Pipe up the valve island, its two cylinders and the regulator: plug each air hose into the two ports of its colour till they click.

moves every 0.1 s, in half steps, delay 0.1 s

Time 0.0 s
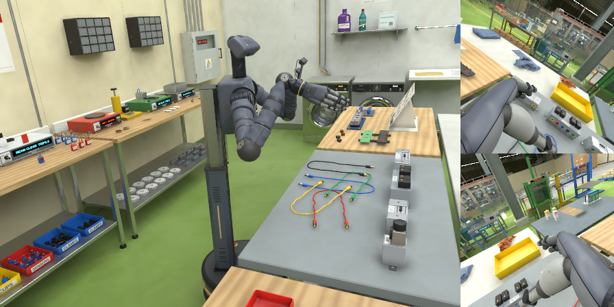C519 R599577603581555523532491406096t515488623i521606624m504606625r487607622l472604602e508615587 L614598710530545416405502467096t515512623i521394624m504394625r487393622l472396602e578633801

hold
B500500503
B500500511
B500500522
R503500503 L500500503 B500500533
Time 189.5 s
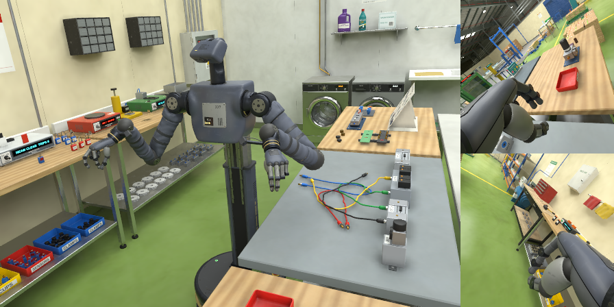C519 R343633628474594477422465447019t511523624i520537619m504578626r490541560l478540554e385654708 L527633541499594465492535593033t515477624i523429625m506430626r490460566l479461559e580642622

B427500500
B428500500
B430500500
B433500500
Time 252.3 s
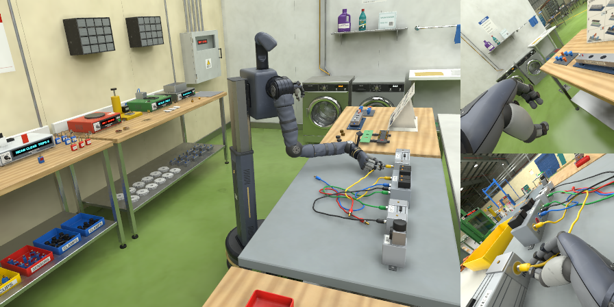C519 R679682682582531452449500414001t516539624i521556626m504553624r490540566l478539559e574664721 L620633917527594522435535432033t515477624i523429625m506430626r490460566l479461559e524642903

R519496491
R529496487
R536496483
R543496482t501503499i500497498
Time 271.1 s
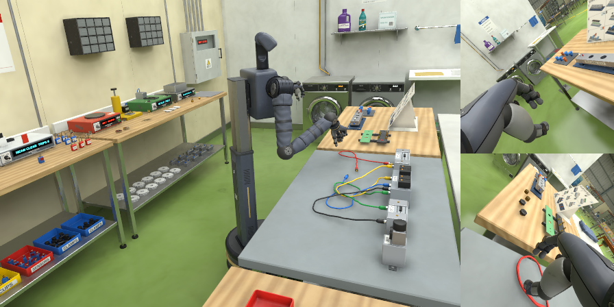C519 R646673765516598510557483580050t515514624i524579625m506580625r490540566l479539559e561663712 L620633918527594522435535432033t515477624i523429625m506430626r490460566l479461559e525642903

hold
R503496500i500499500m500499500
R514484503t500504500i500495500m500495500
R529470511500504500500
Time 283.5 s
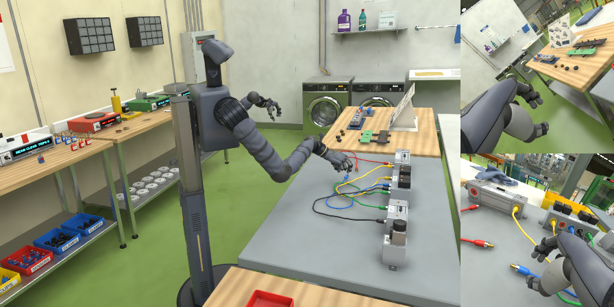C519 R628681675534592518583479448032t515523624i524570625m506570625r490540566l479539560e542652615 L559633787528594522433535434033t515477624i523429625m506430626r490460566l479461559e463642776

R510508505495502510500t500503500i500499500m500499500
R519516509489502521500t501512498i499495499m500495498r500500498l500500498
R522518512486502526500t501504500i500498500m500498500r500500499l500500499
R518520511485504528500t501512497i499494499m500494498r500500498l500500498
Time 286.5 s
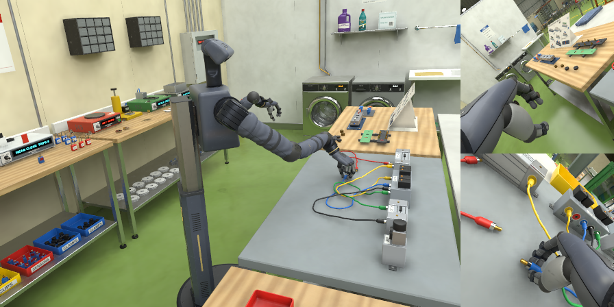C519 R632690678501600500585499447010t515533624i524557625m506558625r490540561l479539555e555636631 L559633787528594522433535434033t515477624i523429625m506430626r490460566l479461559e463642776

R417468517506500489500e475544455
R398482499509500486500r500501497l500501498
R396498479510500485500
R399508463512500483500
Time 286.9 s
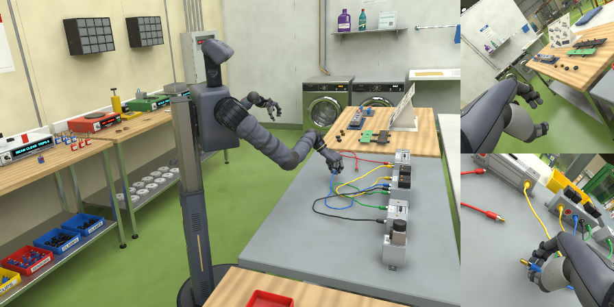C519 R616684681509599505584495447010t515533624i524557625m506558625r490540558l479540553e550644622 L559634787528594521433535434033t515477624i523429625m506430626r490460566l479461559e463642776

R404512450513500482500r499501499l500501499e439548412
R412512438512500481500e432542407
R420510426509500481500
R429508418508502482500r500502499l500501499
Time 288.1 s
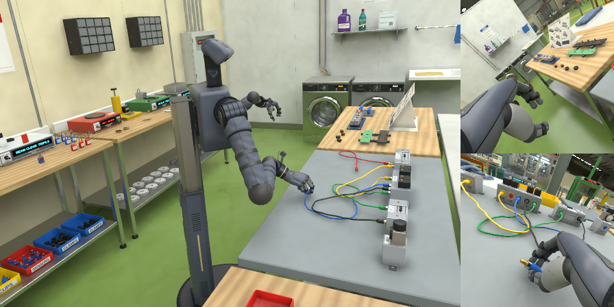C519 R574687632542590513576473441010t515533624i524557625m506558625r490543556l478542551e515650563 L559633787528594522433535434033t515477624i523429625m506430626r490460566l479461559e463642776

R462500404500534500500e465474456
R467500403500538500500e467474462
R471502404500540500500e456480470
R476502404499542501500e436490481
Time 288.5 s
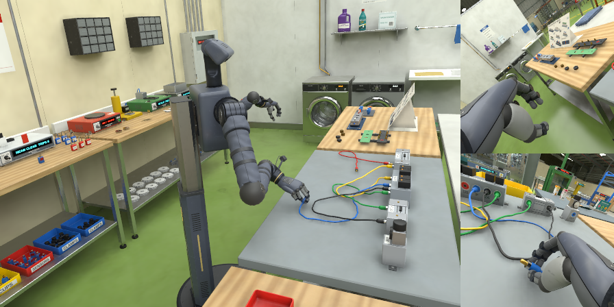C519 R566687611544590502558473423010t515533624i524557625m506558625r490543556l478542551e507644553 L559633787528594521433535434033t515477624i523429625m506430626r490460566l479461559e463642776

R479502402499544501500e422498493
R486500400500544500500e418502503
R494498399499544499500e419506513
R501498398500542500500e426512523
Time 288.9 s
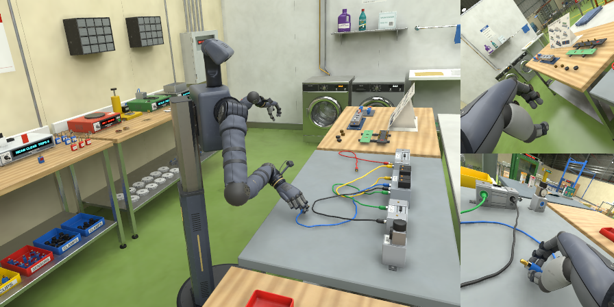C519 R561687589542590488532473409010t515533624i524557625m506558625r490543556l478542551e492643550 L558633787528594522433535434033t515477624i523429625m506430626r490460566l479461559e463642776

R505498397500540500500e437518532
R511496397503542500500e464514523
R518492399507542499500e494508511
R528488400510540496500e510504502
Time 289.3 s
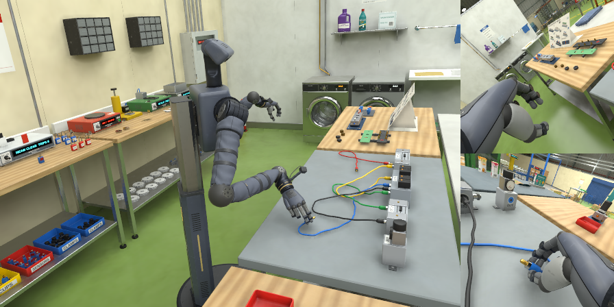C519 R562686566537590477502475403010t515533624i524557625m506558625r490543556l478542551e479645554 L558633787528594521433535434033t515477624i523429625m506430626r490460566l479461559e463642776

R532488402512536495500e520504498
R539484404514530495500e527502494
R544482407514526495500e537502493
R553478413514522495500e550500492
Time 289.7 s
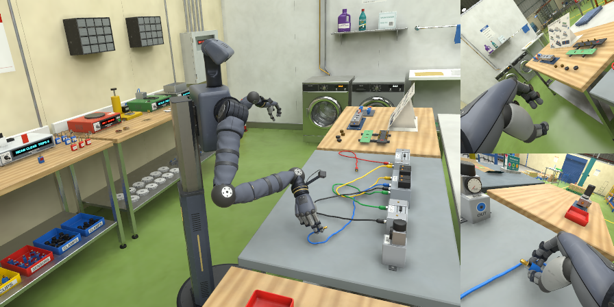C519 R568684545533591476476484404010t515533624i524557625m506558625r490543556l478542551e482645554 L559633787528594521433535434033t515477624i523429625m506430626r490460566l479461559e463642776

R561476419514520495500e561496489
R569474425513516496500e573492490
R572472433510512496500e578488490
R560476453506510497500e567488492
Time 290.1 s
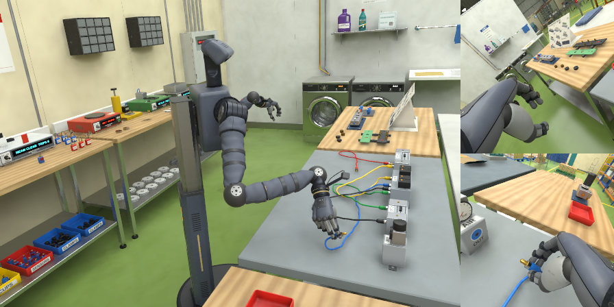C519 R581679527533593482461496408010t515533624i524557625m506558625r490543556l478542551e495645552 L558633787528594522433535434033t515477624i523429625m506430626r490460566l479461559e463642776

R545484472504506499500
R523492487
hold
hold
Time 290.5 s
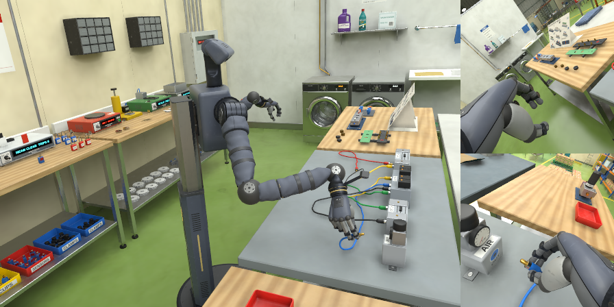C519 R591675519533593484457500410010t515533624i524557625m506558625r490543556l478542551e506643551 L559633787528594522433535434033t515477624i523429625m506430626r490460566l479461559e463642776

hold
hold
hold
hold
Rm499486493
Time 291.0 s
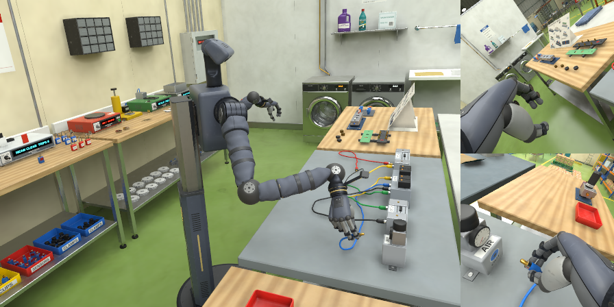C519 R591675520534593484457500410010t515533624i524557625m506558625r490543556l478542551e506643551 L559633787528594522433535434033t515477624i523429625m506430626r490460566l479461559e463642776

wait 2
R513510493504502510500
R524518488509502519500
R530518485512502524500
R529516484513502529500
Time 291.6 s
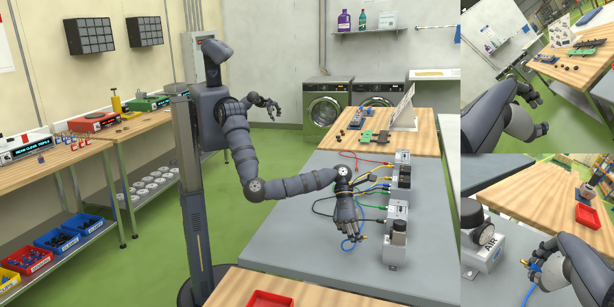C519 R594678518525596488456500410010t515533624i524557625m506558625r490543556l478542551e511642551 L558633787528594522433535434033t515477624i523429625m506430626r490460566l479461559e463642776

R527510485513502529500
R527506485513502526500
R526506487512502522500
R523502487508500517500
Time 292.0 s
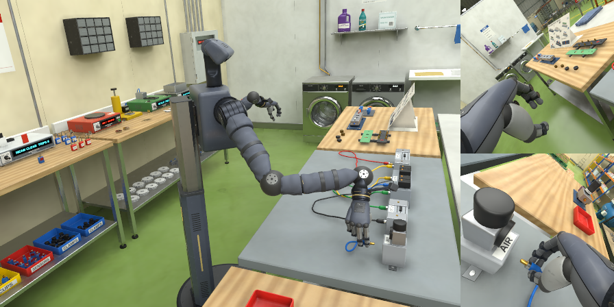C519 R599680515504600498454500411010t515533624i524557625m506558625r490543556l478542551e527637553 L558633787528594522433535434033t515477624i523429625m506430626r490460566l479461559e463642776

R514500492504500510500
hold
R500500500
hold
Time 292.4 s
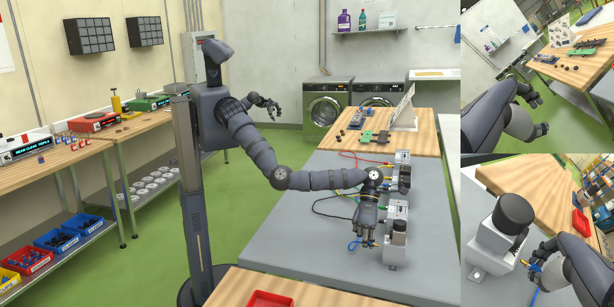C519 R601681514498600501454500411010t515533624i524557625m506558625r490543556l478542551e535633555 L559633787528594522433535434033t515477624i523429625m506430626r490460566l479461559e463642776

hold
R507500496
R513500493500500497500
R517500492
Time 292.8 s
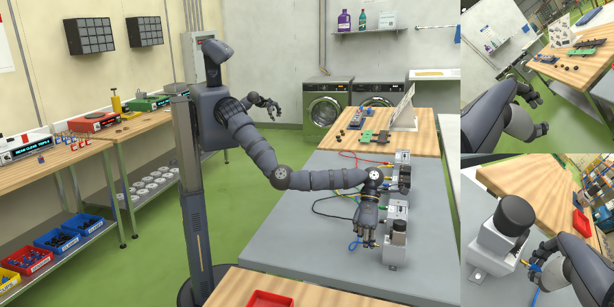C519 R602680513498600501454500411010t515533624i524557625m506558625r490543556l478542551e536633555 L559633787528594522433535434033t515477624i523429625m506430626r490460566l479461559e463642776

R517500492
R519498494
R517498495
R520498495499500499500
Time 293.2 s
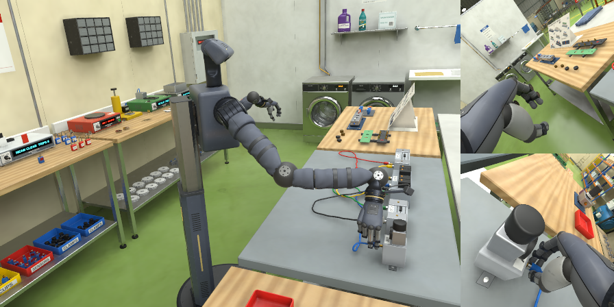C519 R605680512499600501454500411010t514533624i524557625m506558625r490543556l478542551e540631556 L558633787528594522433535434033t515477624i523429625m506430626r490460566l479461559e463642776

R526500495
Rt507527489m499485492
hold
R513500499t510526490
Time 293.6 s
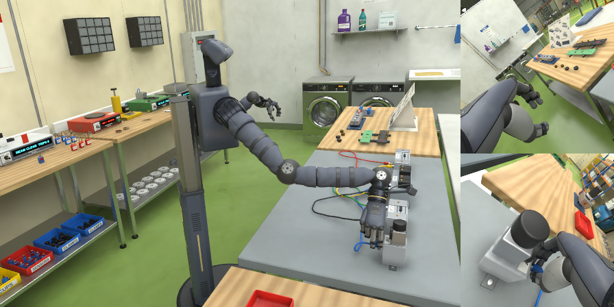C519 R607680511498600501454500411009t511533623i524557625m505558625r490543556l478542551e543629558 L558633787528593521433535434033t515477624i523429625m506430626r490460566l479461559e463642776

hold
Rt508520493i498489496m501488494
R506500500t503507498i499496499m501496498
R500500500499500496500t500499500i500501500m500501500
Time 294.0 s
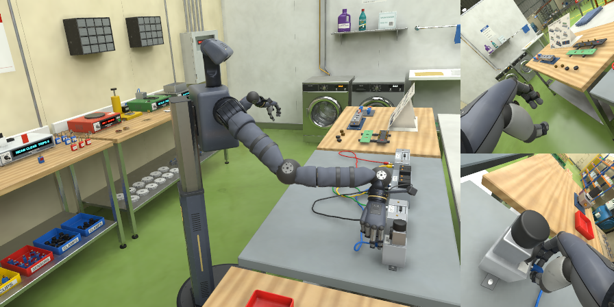C519 R607680511499600501454500411010t511533624i524558625m504558625r490543556l478542551e543629558 L558633787528594521433535434033t515477624i523429625m506430626r490460566l479461559e463642776

R493502504489502483500t500498500i500502500m499502500
R485504511480502464500t500497500i500503500m499503500
R478504515471502448500t500496500i500503500m499504500
R474504513467502441500t502497500i500505499m501504499r500498504l500498503e383548480 L497498500
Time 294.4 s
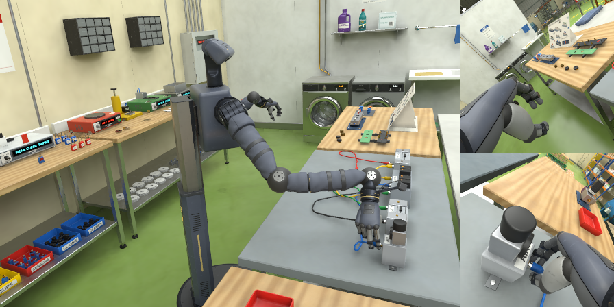C519 R607681512517598490453499412016t511530624i524561626m504561626r490543556l478542551e533635555 L559633787528594522433535434033t515477624i523429625m506430626r490460566l479461559e463642776

R476506512465502437500t503499501m502503500r500499503l500499503e390540491
R480508511465502437500t503500501i500503500r500498507l501498506 L501500499
R480512511465502437500t502500500r500500504l501499503
R481512512465502437500t502500500r500500504e428546540
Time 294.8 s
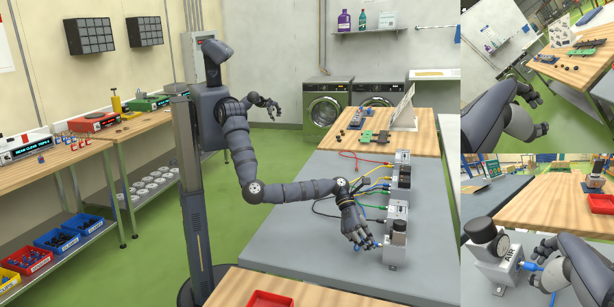C519 R603681514558574466451498413022t513528624i524566625m505565625r490541561l478540555e510644553 L559633787528594522433535434033t515477624i523429625m506430626r490460566l479461559e463642776

R481512512467502435500m501500500r500500502l500500502e440560570
R481512512468502439500r500500502e456562588 L499500501
R488510511480500464500r500500502e477538563
R497504506493500487500l500500502
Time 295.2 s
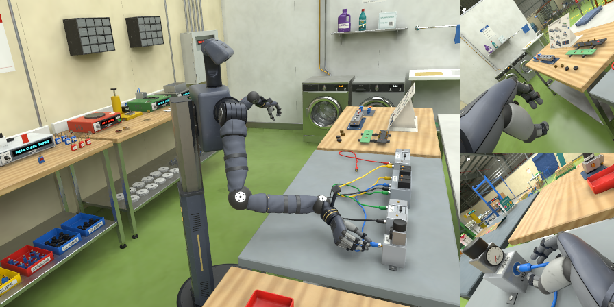C519 R600682516581533452450500414022t515528624i524566625m506565626r490541564l478540558e496656566 L558633787528594522433535434033t515477624i523429625m506430626r490460566l479461559e463642776

Rr500499501 L500500500
Rr500499501l501500501
hold
hold
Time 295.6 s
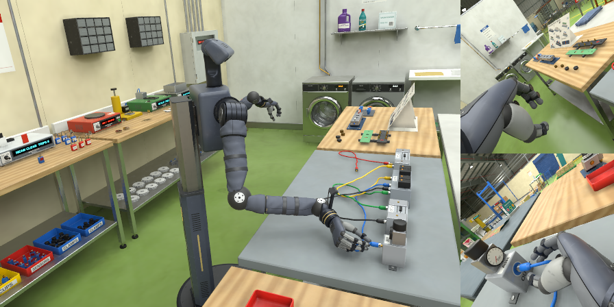C519 R600682516582531452449500414022t515528624i524566625m507565626r490540566l479540559e496657569 L558633787528594522433535434033t515477624i523429625m506430626r490460566l479461559e463642776

Rt501511500i497490500m498485496l500499500
hold
hold
Rt500504500
hold
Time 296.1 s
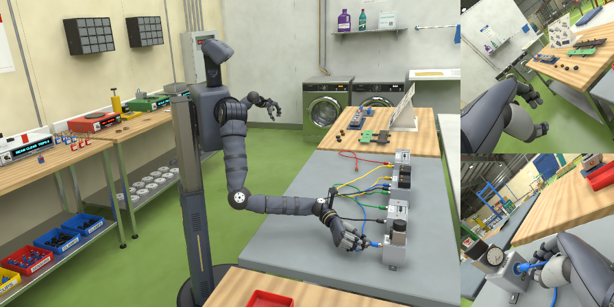C519 R600682516582531452449500414001t516538624i521557626m505551622r490540566l478539559e496657569 L558633787528594522433535434033t515477624i523429625m506430626r490460566l479461559e463642776

hold
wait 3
R509500495
R520498489e521506511
R530496485e532510522
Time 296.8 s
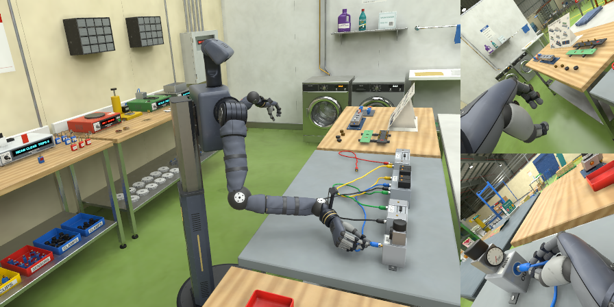C519 R600682516582531452449500414000t516539625i521557626m505550622r490540566l478539559e496657569 L558633787528594522433535434033t515477624i523429625m506430626r490460566l479461559e463642776

R537496484t501502499i500497499e540510525
R543498482t503507498i500493498e544506524
R540498482t505513496i500490497
R527494491t506518495m500500501
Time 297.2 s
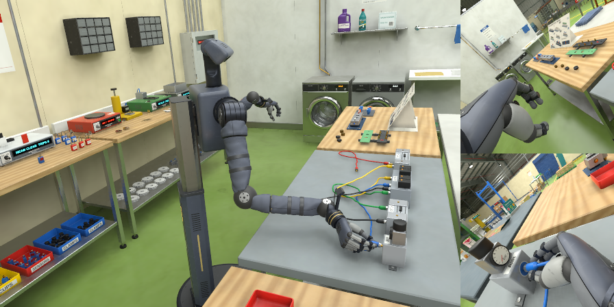C519 R606682513582531452449500414006t513534625i521559626m504550622r490541566l478539559e503659574 L558633787528594522433535434033t515477624i523429625m506430626r490460566l479461559e463642776

Rt507522493m500499501
R498492504e498508515
R484492509e483514529
R470494515e469514526
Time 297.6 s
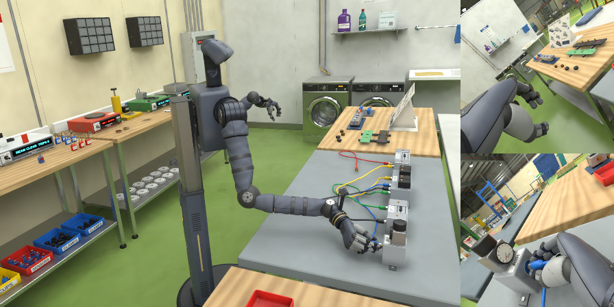C519 R607682512582531452450500414004t513537625i522560627m504551623r490541567l478539559e505660576 L558633787528594522433535434033t515477624i523429625m506430626r490460566l479461559e463642776

R458494517t503503499m500500498e463508516
R466494513t503503499m500500499e471504508
R483494505 L496500501
Rt504507498
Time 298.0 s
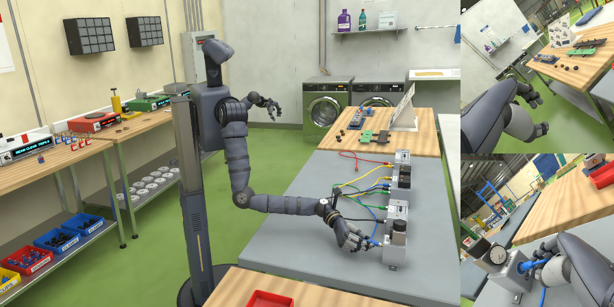C519 R602682515582531452449500414003t514536625i522559627m504550621r490540566l478539559e499662580 L559633787528594522433535434033t515477624i523429625m506430626r490460566l479461559e463642776

R503498503t504510497
Rt503508498i499495498 L501500501
Rt501502500i500498500
Rt500498500i500501500m500501500
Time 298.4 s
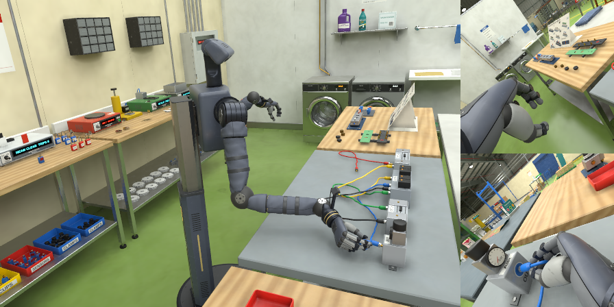C519 R601682515582531452449500414000t514538624i522557626m504550622r490540566l478539559e498662580 L559633787528594522433535434033t515477624i523429625m506430626r490460566l479461559e463642776

Rt500496500i500501499m500503500
R503500500t501495500i500503499m500504500
Rt501494500i500504499m500505500
Rt501492500i501508500m500509502
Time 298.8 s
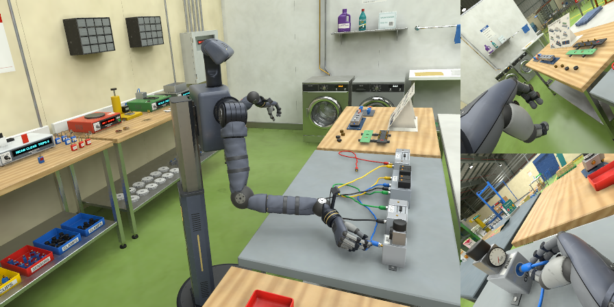C519 R601681515582531452449500414006t513535625i522559625m504552622r490540566l478539559e499662580 L559633787528594522433535434033t515477624i523429625m506430626r490460566l479461559e463642776

R496500501t501494500i501506500m501510503
R491500503t501497500i501503500m501508503
R490498504i501500500m501505502
R490498504m501502501
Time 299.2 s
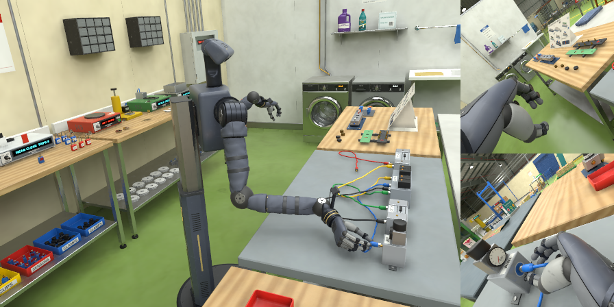C519 R601681515582531452449500414021t515528625i523566625m505563624r490540566l478539559e498662580 L558633787528594522433535434033t515477624i523429625m506430626r490460566l479461559e463642776

Rm501501500
hold
Rm500501500
hold
Rt501508500i498493500m498492500
Rt501511500i498490500m498485497
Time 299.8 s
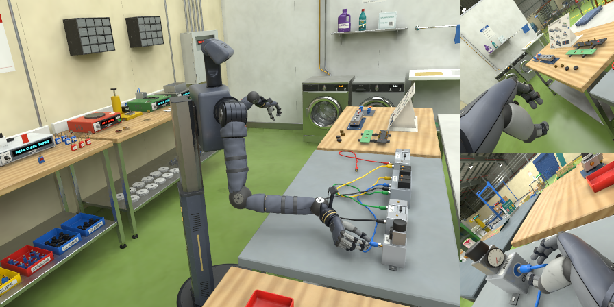C519 R599681516582531452449500414022t515528625i523565625m506565625r490540566l478539559e497662580 L559633787528594522433535434033t515477624i523429625m506430626r490460566l479461559e463642776

hold
Rm500492497
hold
hold
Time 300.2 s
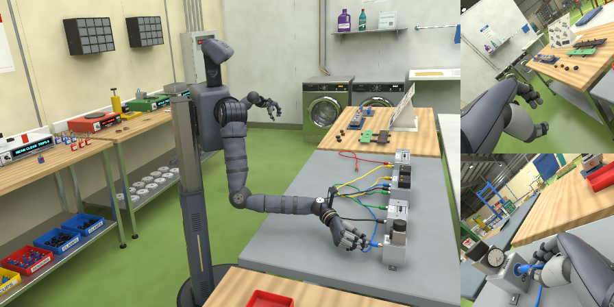C519 R599681516582531452449500414001t516537625i521556625m504552623r490540566l478539559e497662580 L559633787528594522433535434033t515477624i523429625m506430626r490460566l479461559e463642776

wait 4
R510498496
R520498492
R530498488
R536500486t500503499i499500500
